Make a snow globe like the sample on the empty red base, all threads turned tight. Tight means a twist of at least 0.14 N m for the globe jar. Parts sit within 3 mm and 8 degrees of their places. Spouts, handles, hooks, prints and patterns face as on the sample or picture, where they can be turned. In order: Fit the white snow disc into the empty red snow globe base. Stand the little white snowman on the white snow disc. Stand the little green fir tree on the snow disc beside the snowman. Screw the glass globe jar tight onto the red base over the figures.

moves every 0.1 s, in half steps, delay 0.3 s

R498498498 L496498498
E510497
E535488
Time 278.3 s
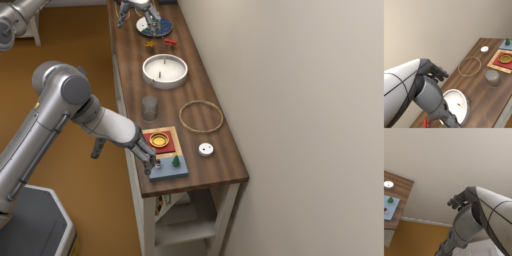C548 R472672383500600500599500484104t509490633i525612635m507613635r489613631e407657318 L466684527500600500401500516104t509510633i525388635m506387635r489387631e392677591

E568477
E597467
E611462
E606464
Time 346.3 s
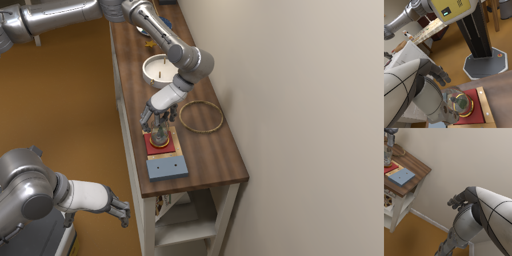C548 R459698360500600500598500519104t509490633i525612635m507613635r489613631e376673295 L490723457500600500584500554068t512491634i525407636m507406635r489457572e450659524

hold
L498498503
Lt500498500m500502500
Lt501495500i500503500m500505500
Lm500505500
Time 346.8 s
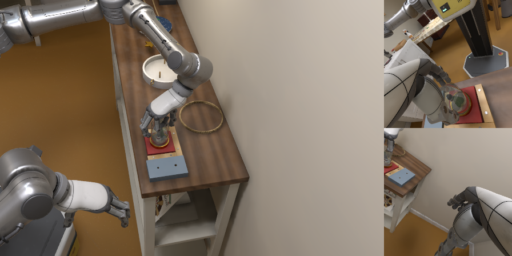C548 R458698360500600500598500519104t509490633i525612635m507613635r489613631e376673295 L490725456500600500584500555068t512491634i525407636m507406635r489457572e451659525

Lt501495500m500505500
Lt501496500i500503500m500505500
Lt501496500i500504500m500505500
Lt500501500m500505500
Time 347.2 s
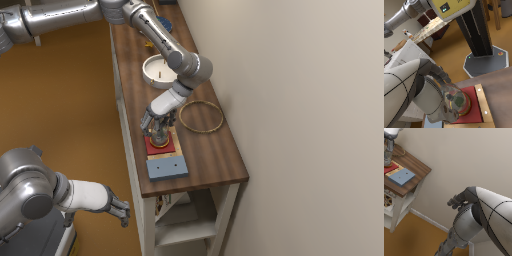C548 R459698360500600500598500519104t509490633i525612635m507613635r489613631e376673295 L490725457500600500584500555060t513486634i525410636m507411635r489457572e451659525

Li500504500m500502500
Li500505500m500500499
Li500505500
Li500506500
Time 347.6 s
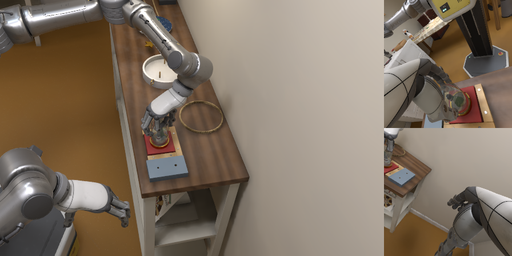C548 R459698360500600500598500519104t509490633i525612635m507613635r489613631e376673295 L490725457500600500584500555056t513486634i525414636m507415636r489457572e451659525

Lt500498500i500502499
Lt501491500i500505499m500504500r500500498
Lt501483498i499508498m500508499r500500497
Lt501479497i499511498m500510498r500500497
Lt501480497i499511498r500500497
Lt501479497i499513498m500510498r500500497
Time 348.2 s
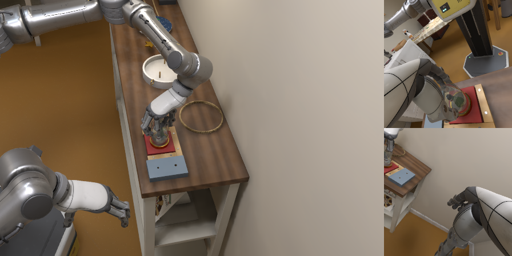C548 R459698360500600500598500519104t509490633i525612635m507613635r489613631e376673295 L490725457500600500584500555052t513485634i526418635m507416635r489457570e451659525

Lt501480497r500500497
L496498502500502500500t501479497r500500497
L498498503500504500500t501479496r500499497
L499498502500508500500t501479496r500499497
L499498502500518500500t501479496r500499497
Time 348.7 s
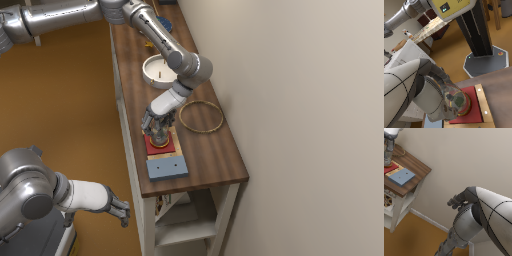C548 R459698360500600500598500519104t509490633i525612635m507613635r489613631e376673295 L490725456500600500584500554050t513484634i526419635m507417635r490456566e451659525

L499500502500528500500t501479497
L499500502500540500500t501479497r500499498
L499498502500548500500t501480497e511508451
L499500502500542500500t501480497r499499499
